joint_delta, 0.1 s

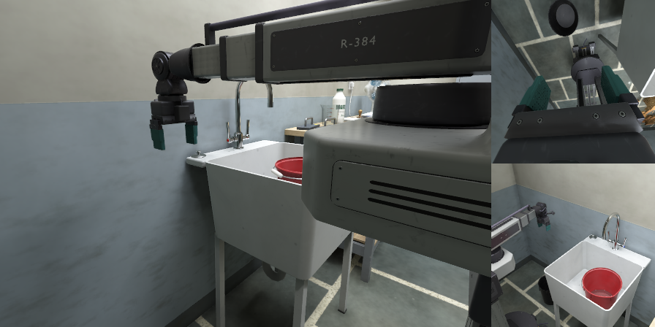R joints -9 63 63 0 -90 10, 571 82 448, 1 -1 -100, -1 -100 1, 86. Torso joints 711. Base. Camera 4 448 560, 64 -72 -26, -75 -66 -1

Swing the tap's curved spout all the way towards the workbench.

R534494494485527484470
